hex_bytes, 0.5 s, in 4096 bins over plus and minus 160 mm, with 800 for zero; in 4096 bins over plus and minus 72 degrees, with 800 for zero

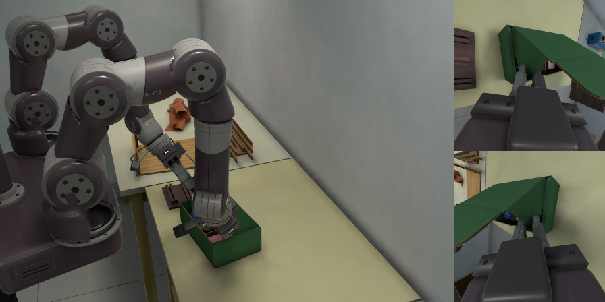R -41 696 937, 6 74 68, 60 51 -61, 18. L -131 695 1114, 59 74 -34, 17 -52 -84, 17. Base. Camera 821, -2 47 88, 100 4 0

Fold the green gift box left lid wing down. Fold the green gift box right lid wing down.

8038057FD7FE8007FBB72800800800800800800D54800800800
